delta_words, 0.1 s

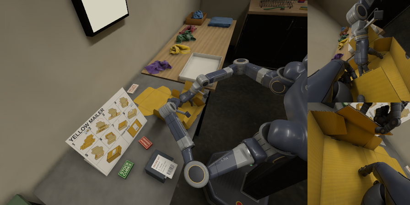R 162 820 708, -4 100 -1, -95 -4 -30, 96, tips 15 -16 121, 24 106 124, 6 106 125, -10 40 66, -21 39 60. L 84 725 610, 3 97 26, -37 25 -89, 22, tips 17 -22 106, 16 -74 108, 6 -44 74, -10 -40 66, -22 -39 60. Base. Camera 834, -6 72 69, 100 8 0

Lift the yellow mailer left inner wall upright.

R right 3 down 17 away 2 tipright 1 close 4t498508502i500500500m501490502r500500500l501500500 L left 13 up 12 tipaway 0 close 6t501496501i501505500m500500500r500500500l501500500 B500500500
